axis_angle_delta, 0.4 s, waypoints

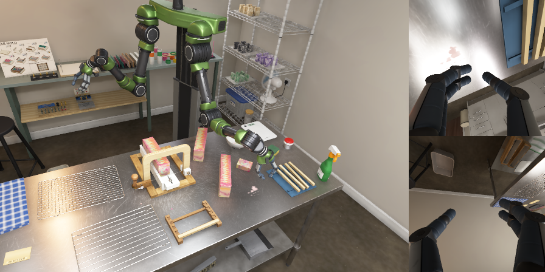R 548 -317 301, 64 0 -77, 0 100 0, 79, tips 0 -48 146, 12 48 147, -12 48 147. L 168 836 106, -6 25 -97, -67 71 22, 19, tips 0 19 145, 12 -18 147, -12 -18 146. Base. Camera 1222 1229 1078, -64 -51 -58, -66 74 8

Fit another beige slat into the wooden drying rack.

right gripper: 7.9; thumb: 0.0 0.0 0.0; index: 0.0 0.0 0.0; middle: 0.0 0.0 0.0
left position: -15.0 2.1 -0.6; rotation: -0.02 0.01 1.00 23.7; gripper: 1.9; thumb: 0.0 0.0 0.0; index: 0.0 0.1 0.0; middle: 0.0 0.0 0.0
base: 0.0 0.0 0.0
